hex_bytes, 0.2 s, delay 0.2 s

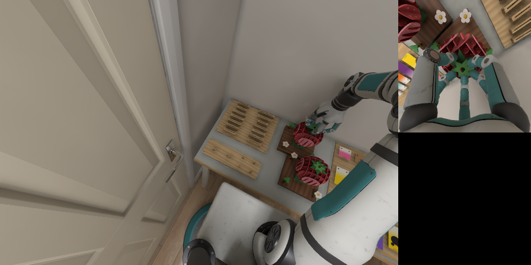R 535 659 412, -1 100 0, 53 1 85, 32, tips 0 -37 147, 21 -7 146, 10 14 146, -10 14 147, -25 -8 146. Base. Camera 831, 0 87 50, 100 0 0

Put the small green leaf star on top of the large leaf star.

7FA7B8692800800800A808007A77F48A37D28018628898007AC87D7F37967DD800800800800
